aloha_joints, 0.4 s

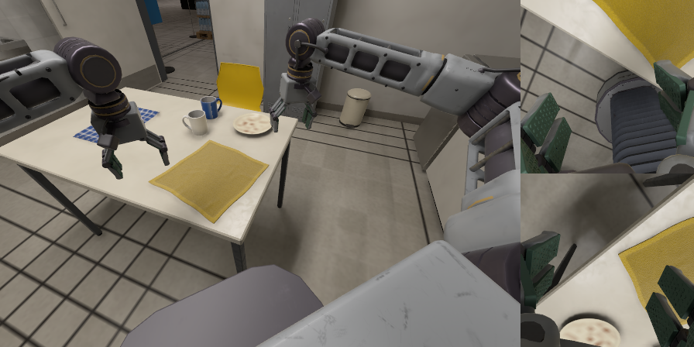R joints 106 65 -95 99 -83 94 -133, 578 -358 982, 7 1 -100, 21 98 3, 95. L joints 100 32 -88 95 96 -95 66, 574 73 980, 6 1 -100, 4 -100 0, 95. Torso joints 236. Camera 101 -35 1325, 65 -30 -70, -42 -91 0
[1.742, 0.554, -1.539, 1.658, 1.669, -1.657, 1.153, 0.85, 1.849, 1.127, -1.665, 1.732, -1.457, 1.641, -2.325, 0.85, 0.236]

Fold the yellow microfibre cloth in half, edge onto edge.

[1.738, 0.521, -1.579, 1.810, 1.518, -1.582, 1.461, 0.64, 1.792, 1.194, -1.652, 1.833, -1.558, 1.458, -1.699, 0.64, 0.236]
